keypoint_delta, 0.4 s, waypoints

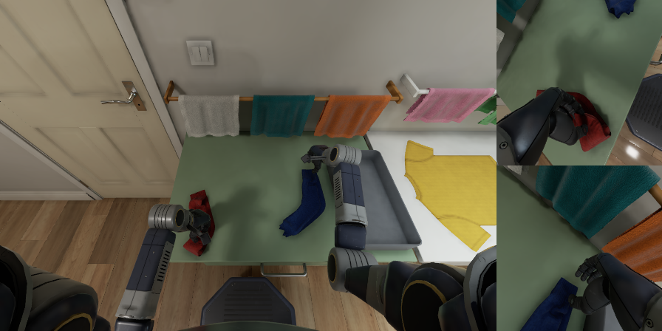R 261 681 474, 0 100 0, -5 0 100, 37, tips 15 21 124, 21 73 125, 4 73 125, -13 73 122, -28 76 109. L -172 725 205, -17 94 -31, -48 -35 -81, 18, tips 15 -30 124, 21 -63 125, 4 -63 125, -13 -63 122, -28 -65 109. Base. Head 0 55. Camera 1559, 0 82 57, 100 0 0

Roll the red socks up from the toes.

R500500501500500494499500503t500500500i500498500m500500500r500500500l500499500 L488494480522520535534506558t500505500i500494500m500494500r500495500l500494500 B500500500
